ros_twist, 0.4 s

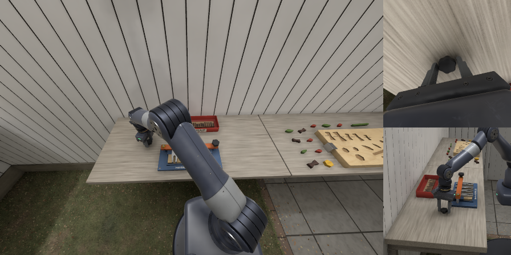R 490 400 18, 0 0 -100, 96 -28 0, 47. Base. Camera 20 152 673, 66 -3 -75, -4 -100 0

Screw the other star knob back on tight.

twist: {linear: {x: 0.001, y: 0.002, z: 0.000}, angular: {x: -0.01, y: -0.01, z: 0.00}}
gripper: {position: 0.029}
cmd_vel: {linear: {x: 0.000, y: 0.000}, angular: {z: 0.000}}
